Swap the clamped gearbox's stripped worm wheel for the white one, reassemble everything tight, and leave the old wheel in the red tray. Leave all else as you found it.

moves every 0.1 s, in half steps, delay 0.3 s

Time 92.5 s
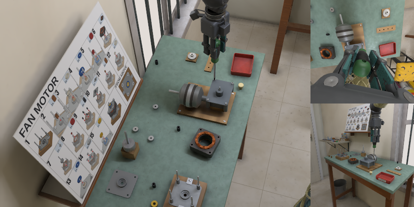C553 R523756495500600499565501576031e617684571

R500504498500398498500e494516500
R502504498500402500500
R502498498500434500500
R502490500
R500486500502526498500e500498500
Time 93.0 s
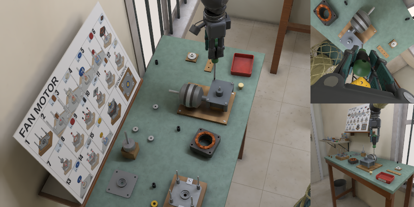C553 R523756494500600499477501597031e615687571

R498490500502572500500e502494500
R500496500500596500500e504490500
R500498502500602500500
R500498502500600500500e504488500
R500500500502600500500e502492500
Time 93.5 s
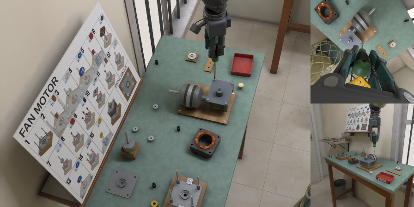C553 R523754495500600499491501600031e616686571

R502498500502600500500e502494500
R502498500502602500500
R502498500500600500500e504490500
R502500500500602500500
R502500500500602500500e504490500
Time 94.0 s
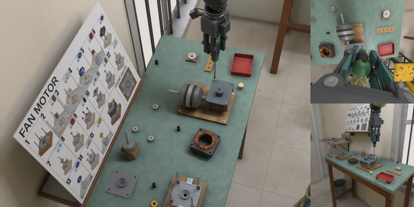C553 R524754495500600499576501565031e616683571

R502498500502600500500
R504500498502600500500e500492498
R504498498502600500500
R502498498500600500500e502488498
R500498498500602500500
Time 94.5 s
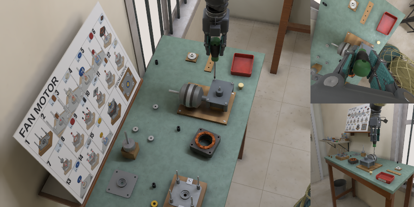C553 R524754496499600499597501475031e617679570

R502500498500600500500e498486494
R502498496502602500500e498490496
R502498496502602500500
R500498498500600500500e498484494
R500498496500600500500e498488496
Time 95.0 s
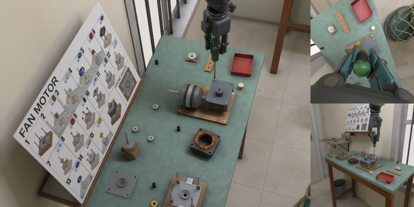C553 R525754495499600500536500407031e617676569

R500500496500600500500
R498500496500602500500e496484492
R498498496502600500500
R500502498502600500500e496486492
R498504498500580500500
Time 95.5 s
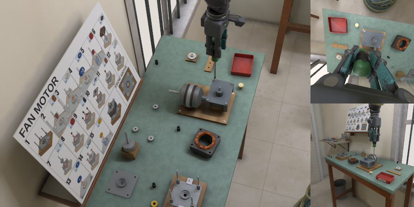C553 R525754494499600500445500417031e617672568

R500510500500538500500
R500510500
hold
hold
R502502500500456500500e500512504
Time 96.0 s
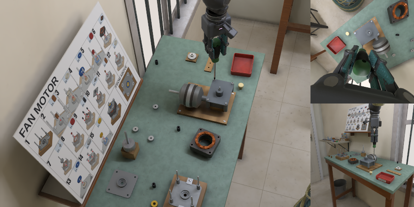C553 R524756494500600500406500466031e615669566

R502504500500412500500e502520508
R502504502500396500500
R502504502500396498500e502520508
R500504502500396498500
R500504502500398498500e502520508
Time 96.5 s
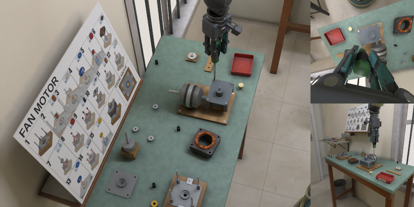C553 R525756494499600501427500432031e616671567

R502504502500398500500
R502504502500398500500e504518508
R500504502500398500500
R498504502500396498500e498520504
R498504502500396498500
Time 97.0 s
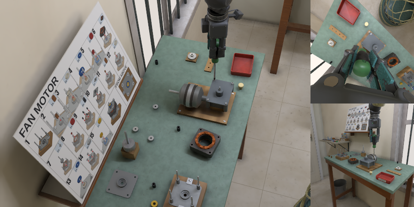C553 R525756495498600500514500401031e617675569

R498504502500398500500e500516504
R500504500500398500500
R498504500500398500500e498514502
R498504500500396498500e498518504
R498504500500396498500
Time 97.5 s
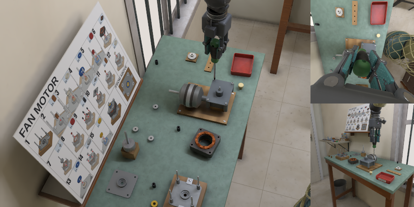C553 R524756495498600499589501454031e617679570

R498504500500396500500e498512502
R498504498500398500500e496518502
R498504498500398500500
R500504498500398500500e496512500
R500504498500396500500
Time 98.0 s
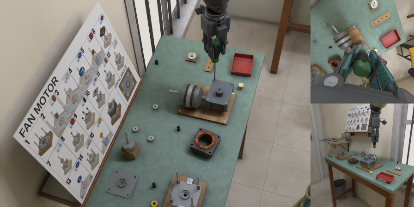C553 R524756495499600498589501546031e617682570

R500504498500398500500e496512500
R500504498500398498500
R500504496500398498500e494514500
R502504496500400500500
R502498498500430500500
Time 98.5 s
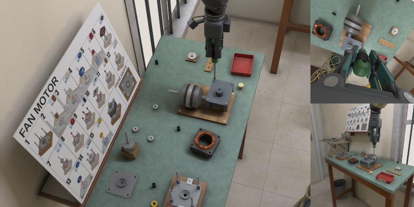C553 R523756495500600499514501599031e616685571

R500490500500474500500
R500486500500530498500e502496500
R500490500500578500500e502496500
R500496500502598500500e502494500
R500498502502600500500
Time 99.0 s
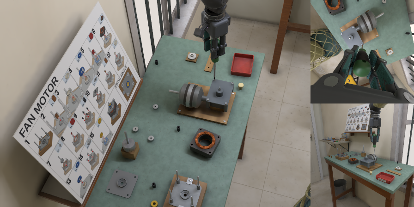C553 R523754495501600500460501592031e615686571

R500500502500600500500e504490500
R502498502500602500500
R502498502502600500500e504490500
R502498500502600500500
R502500500500602500500e504492500
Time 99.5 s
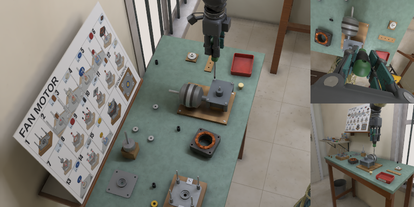C553 R523754495500600498549501587031e616683570

R502498500500600500500
R504500500502602500500e504488500
R502498498502602500500
R502498498500600500500e502490498
R502498498500600500500
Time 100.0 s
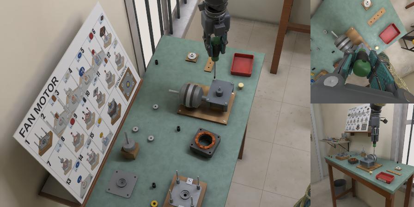C553 R524754496499600498599501511031e617680570

R504500498500602500500e502488498
R502498498502600500500e498490496
R502500498502600500500
R500500496500602500500e498484494
R500498496500600500500e496488494
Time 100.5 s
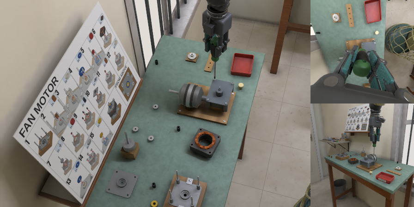C553 R525754495498600499567501426031e618676570

R500498496500600500500
R500498496500600500500e496482492
R500498496502602500500e496488494
R500500496502600500500
R498500498500600500500e498480492
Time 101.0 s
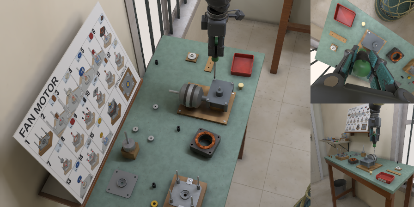C553 R525754495499600500478500402031e617672568

R498500498500602500500e496484492
R500506498500574500500
R500512498500532500500
R500510498500508500500
hold
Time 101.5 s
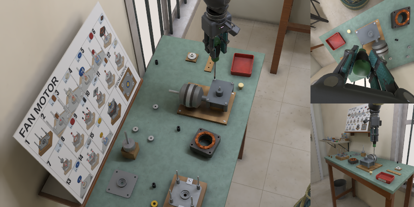C553 R524754494500600501409500459031e616668566

hold
R500504500500458500500e500512504
R502504502500414500500e502520508
R502504502498400500500e505522510
R502504502498398500500e505524510
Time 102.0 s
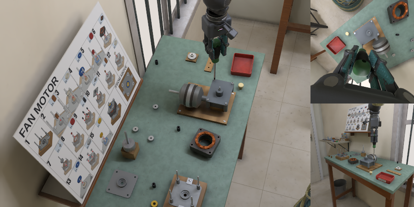C553 R524756494500600501407500463031e615667565

R502504502500398500500
R500504502500396500500e504518508
R500504502500398500500
R500504502500396500500e502518506
R500504502500396500500e500522506
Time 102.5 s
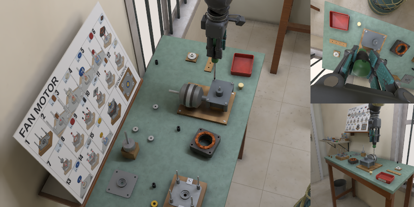C553 R525756494498600500474500403031e616672568

R500504502500398500500
R498504502500398500500e500516504
R498504500500396498500
R498504500500396498500e498518504
R498504500500398500500
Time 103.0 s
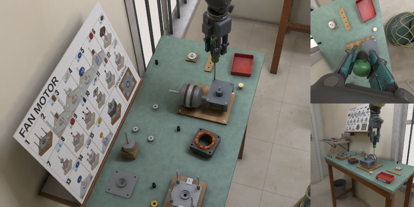C553 R525755495498600499564501423031e617676569

R500504500498398500500e500516504
R498504500498398500500e498520504
R498504500500396500500
R498504500500396500500e498514502
R498504498500396500500
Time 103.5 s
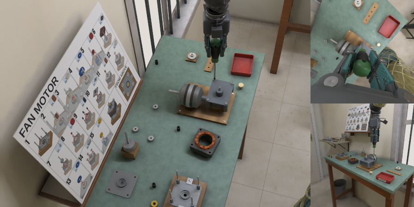C553 R524755495499600499600501507031e617679570

R500504498500398500500e496514500
R500504498500398500500e496518502
R500504498500398500500
R500504498500396500500e496512500
R500504498500396500500
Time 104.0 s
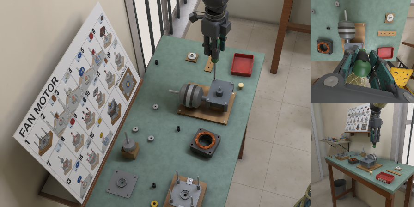C553 R523755495500600499552501585031e616682570

R500504498500398500500e496514500
R502498498500426500500
R502490498
R500486500500524500500
R500490500502572500500e500490498
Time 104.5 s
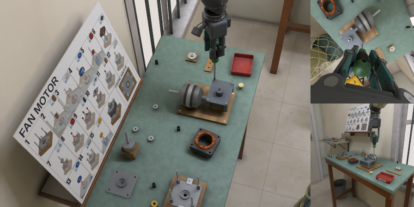C553 R523755494501600499463501593031e615685570

R500496500502598500500e502494500
R500500502500602500500
R500500502500600500500e504490500
R502498502500600500500
R502498500500602500500e504490500
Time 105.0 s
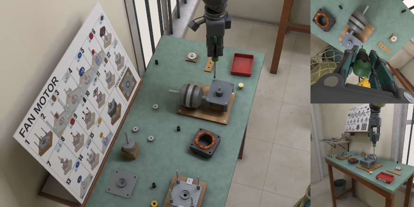C553 R523754495500600499511501599031e616684570

R502498500502600500500
R502498500502602500500e502488498
R502498500500602500500
R502500500500600500500e504490500
R502498500500600500500e500494498
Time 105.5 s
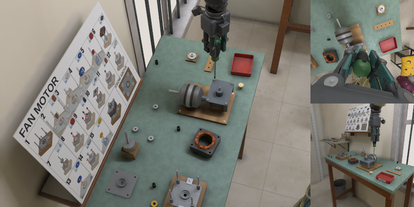C553 R524754495499600499587501549031e617680570

R502498498500600500500
R502498498502602500500e500484496
R502498498502602498500
R502500498500600500500e500486496
R502498498500602500500e500488496
